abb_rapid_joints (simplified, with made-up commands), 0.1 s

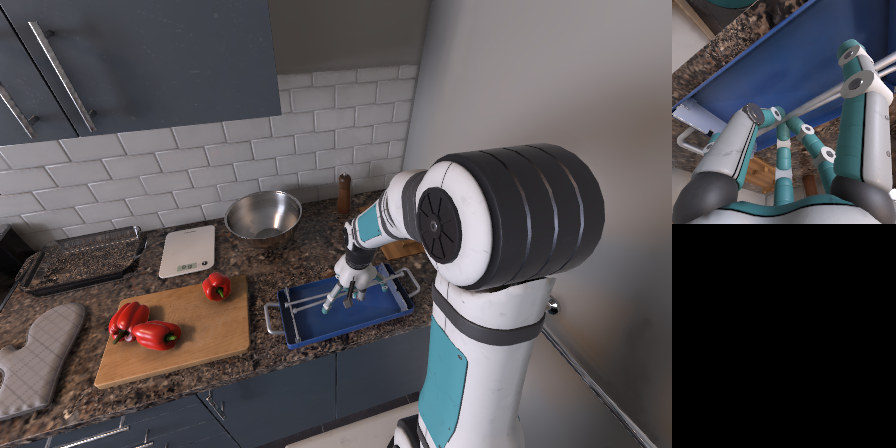R joints 3 9 131 2 31 -11, 485 -15 999, 16 1 -99, 98 11 16, 5, tips 0 -12 147, 89 -29 145, 7 7 147, -6 7 147, -89 -29 145. Torso joints 723. Base. Head -16 41. Camera 22 164 1677, 72 -21 -66, -28 -96 0
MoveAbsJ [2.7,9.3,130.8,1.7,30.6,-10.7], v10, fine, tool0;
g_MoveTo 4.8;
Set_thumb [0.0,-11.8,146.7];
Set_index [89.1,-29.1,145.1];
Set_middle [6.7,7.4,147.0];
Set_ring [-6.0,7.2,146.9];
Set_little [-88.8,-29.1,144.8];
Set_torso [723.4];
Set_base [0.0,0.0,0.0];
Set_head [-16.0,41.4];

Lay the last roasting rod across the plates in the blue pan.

MoveAbsJ [0.2,7.4,134.7,0.7,27.4,-2.9], v200, fine, tool0;
g_MoveTo 0.0;
Set_thumb [0.0,-1.3,141.1];
Set_index [89.1,-29.0,145.2];
Set_middle [1.3,-1.1,141.1];
Set_ring [0.0,-2.0,141.0];
Set_little [-88.7,-29.3,144.7];
Set_base [-0.1,0.1,0.0];
